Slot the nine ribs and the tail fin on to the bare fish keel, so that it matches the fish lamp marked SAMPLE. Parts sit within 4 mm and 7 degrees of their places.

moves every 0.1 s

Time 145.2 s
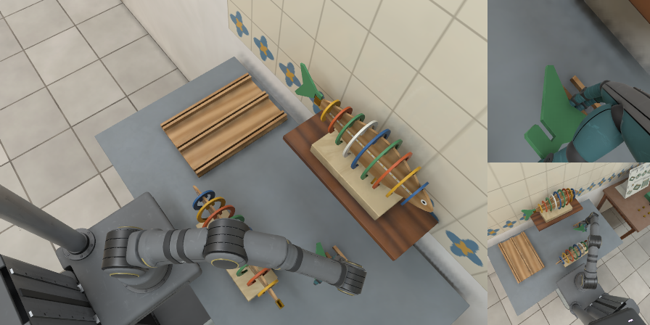C564 R554766288459589479562544565074t513497604i518581605m503585605e489680290

R475488485482505518500
R477486484481505517500
R478485483480506516500
R479484482479506514500e499502520
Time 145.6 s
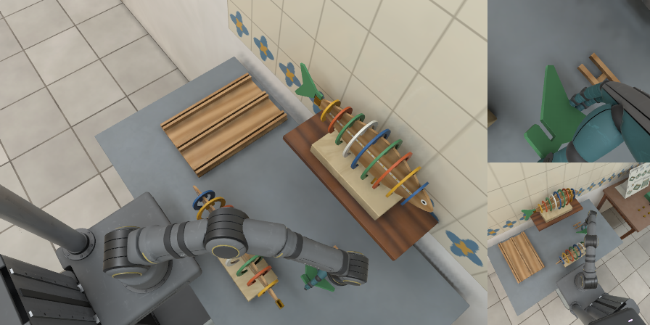C564 R545762283442574465555567550074t513497604i518581605m503585605e489680296

R480484482478507512500
R481482483478506511500
R482482482477507510500
R483481482477507508500
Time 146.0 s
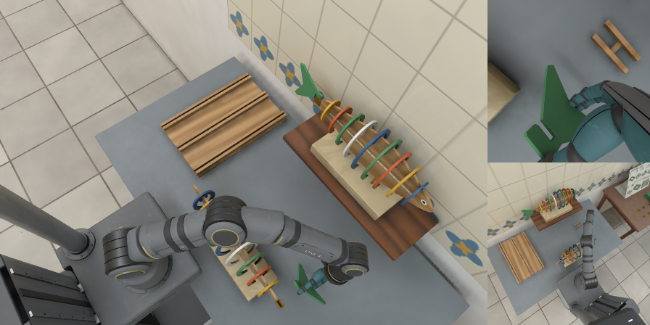C564 R539755276431555453549583527074t513497604i518581605m503585605e488681302

R485480483476507507500
R486479484476506505500
R488478484475506504500
R489478485475506502500
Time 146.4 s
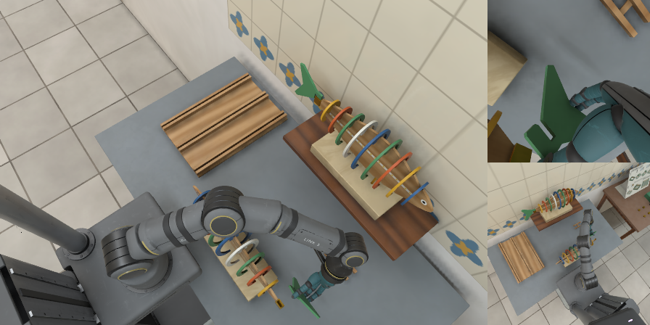C564 R534748270425537446545589499074t513497604i518581605m503585605e487681307

R490478485475506501500
R491478486475505499500
R491477487475505498500
R492478488475504497500
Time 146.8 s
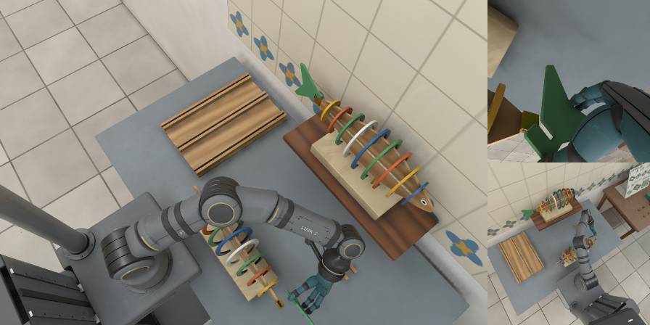C564 R531740266421523443545585472074t513497604i518581605m503585605e485681313

R493478489475504496500
R494479491475504495500
R494479492475503494500
R495480493476503492500
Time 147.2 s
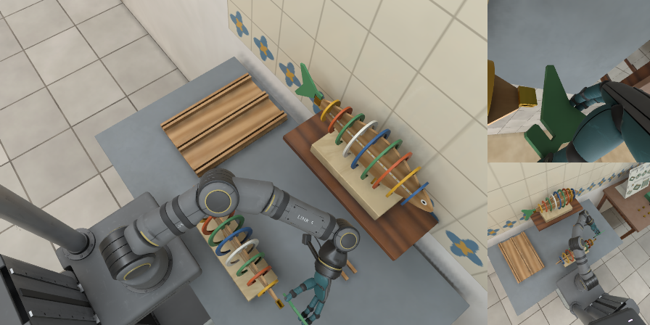C564 R528733262420511442548570447074t513497604i518581605m503585605e483682319

R495481493476502491500
R496483494476502491500
R496485496477502490500
R496489497477501489500
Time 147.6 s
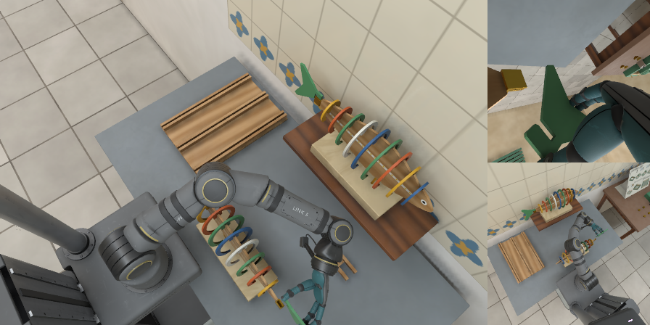C564 R527728261419504442553548430074t513497604i518581605m503585605e481685324

R496493498478500488500e493517520
R496502499479500489500e495523519
R496510500481500489500
R497518500486500492500
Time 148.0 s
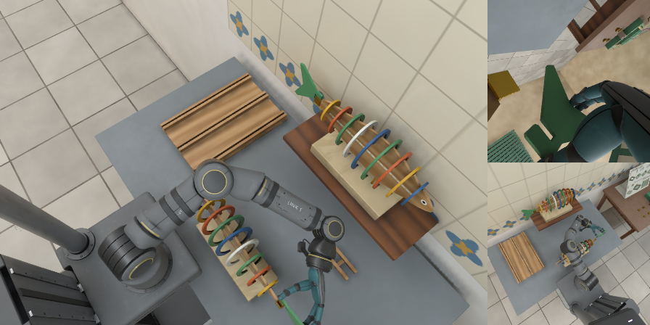C564 R526728260419501441557524421074t513497604i518581605m503585605e479691330

R498522500491500495500
R499518500
hold
hold
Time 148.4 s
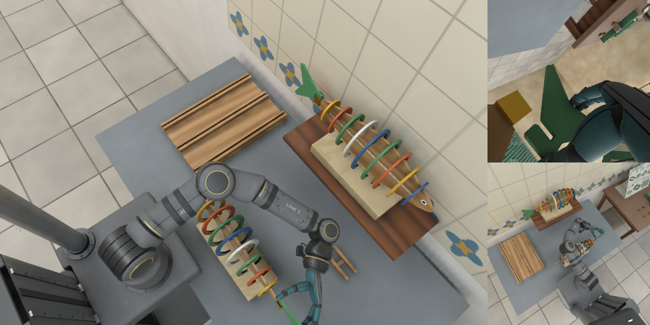C564 R525734260419500441558518420074t513497604i518581605m503585605e480697332

hold
hold
R499503500499499498500
R497506500499498497500
R497507500
